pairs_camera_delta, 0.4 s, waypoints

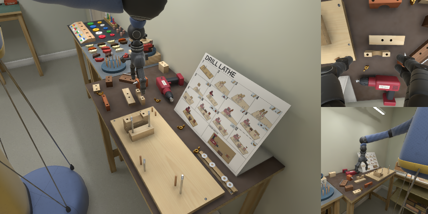R -108 -126 1160, 0 78 62, -32 -59 74, 119, tips 0 -72 177, 15 70 179, -15 70 179. Base. Camera 749, 0 -78 -63

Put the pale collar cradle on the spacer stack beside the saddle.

position x=+0 y=+23 z=+33 rotation rx=+0.5 ry=-3.4 rz=-2.4 grip=+1 index index_x=+0 index_y=+0 index_z=+0 middle middle_x=+0 middle_y=+0 middle_z=+0
